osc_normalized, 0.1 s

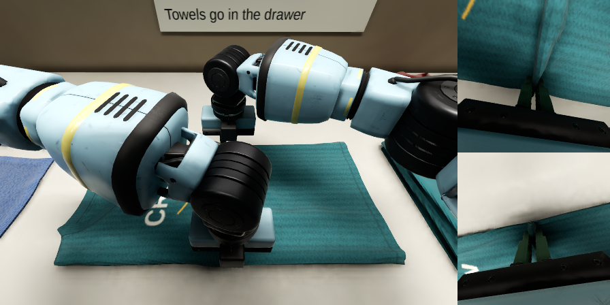R 584 1 817, 0 0 -100, 1 -100 0, 9. L 345 -5 817, 0 0 -100, -1 -100 0, 9. Base. Head 0 48. Camera 221 0 1213, 67 0 -74, 0 -100 0

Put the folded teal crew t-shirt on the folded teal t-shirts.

[0.000, 0.004, -0.004, 0.000, 0.000, 0.000, 0.86, 0.000, 0.000, 0.000, 0.000, 0.000, 0.000, 0.86, 0.000, 0.000, 0.000, 0.000, 0.000]
